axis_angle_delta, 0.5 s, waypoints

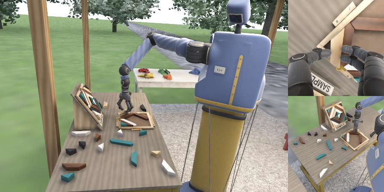R 130 -775 899, 0 0 -100, 14 99 0, 25, tips 0 -25 159, 15 23 160, -15 23 160. Base. Camera 1479 119 1659, -83 -44 -35, -49 87 6

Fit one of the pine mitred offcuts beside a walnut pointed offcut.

position: 0.1 0.0 0.0; gripper: 1.1; thumb: 0.0 0.9 -0.4; index: 0.0 -0.7 -0.3; middle: 0.0 -0.8 -0.3
base: 0.0 0.0 0.0
